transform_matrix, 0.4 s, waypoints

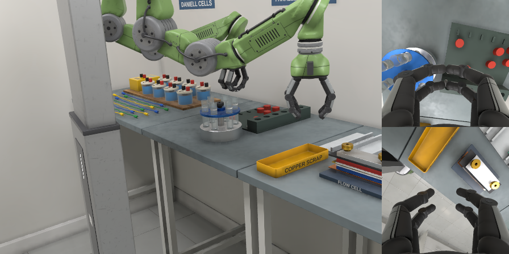R 338 -527 205, 0 0 -100, 79 -61 0, 42, tips 19 -28 146, 18 29 146, -18 29 147, -18 -29 147. L 438 60 149, -3 12 -99, 95 32 1, 0, tips 18 7 130, 18 -6 130, -18 -7 132, -18 10 131. Base. Camera -345 -1391 508, 36 89 -29, 91 -40 -8
right matrix: 0.608 0.794 -0.004 0.338 0.794 -0.608 0.002 -0.527 -0.001 -0.004 -1.000 0.205; gripper: 0.042; thumb: 0.019 -0.028 0.146; index: 0.018 0.029 0.146; middle: -0.018 0.029 0.147; ring: -0.018 -0.029 0.147
left matrix: -0.320 0.947 -0.028 0.438 0.940 0.321 0.116 0.060 0.119 0.010 -0.993 0.149; gripper: 0.000; thumb: 0.018 0.007 0.130; index: 0.018 -0.006 0.130; middle: -0.018 -0.007 0.132; ring: -0.018 0.010 0.131
base: 0.000 0.000 0.000

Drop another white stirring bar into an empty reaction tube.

right matrix: 0.608 0.794 -0.004 0.338 0.794 -0.608 0.001 -0.527 -0.001 -0.004 -1.000 0.205; index: 0.018 0.030 0.147; middle: -0.018 0.030 0.147
left matrix: -0.320 0.947 -0.039 0.372 0.940 0.322 0.115 -0.011 0.121 0.000 -0.993 0.172; index: 0.018 -0.005 0.129; middle: -0.018 -0.002 0.129; ring: -0.018 0.005 0.129
